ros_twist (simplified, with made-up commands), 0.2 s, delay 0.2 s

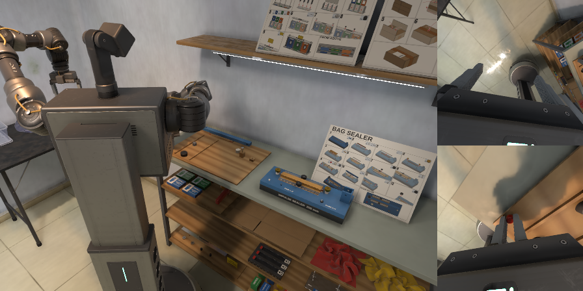R 559 -93 25, 0 0 -100, 37 -93 0, 15. L 534 381 358, 0 0 -100, 0 -100 0, 110. Base. Camera -819 -331 864, 86 -2 -52, -3 -100 -1

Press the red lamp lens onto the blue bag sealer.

right_twist: {linear: {x: -0.062, y: -0.083, z: 0.067}, angular: {x: 0.00, y: 0.00, z: 0.00}}
right_gripper: {position: 0.007}
left_twist: {linear: {x: 0.000, y: 0.000, z: 0.000}, angular: {x: 0.00, y: 0.00, z: 0.00}}
left_gripper: {position: 0.110}
cmd_vel: {linear: {x: 0.000, y: 0.000}, angular: {z: 0.00}}
